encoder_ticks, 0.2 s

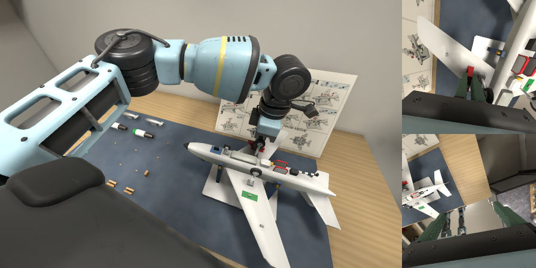R joints 151 57 -86 105 -63 114 -125, 421 -304 364, 0 0 -100, 0 -100 0, 110. L joints 128 14 -99 83 100 -85 -14, 534 29 139, 0 0 -100, -99 -13 0, 9. Torso joints 388. Base. Head 29 46. Camera 191 39 492, 61 33 -72, 48 -88 0
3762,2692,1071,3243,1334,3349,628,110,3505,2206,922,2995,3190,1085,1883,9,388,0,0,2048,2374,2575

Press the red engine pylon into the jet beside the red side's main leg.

3762,2692,1071,3243,1334,3349,628,110,3501,2206,920,2996,3186,1089,1884,0,388,0,0,2048,2373,2573
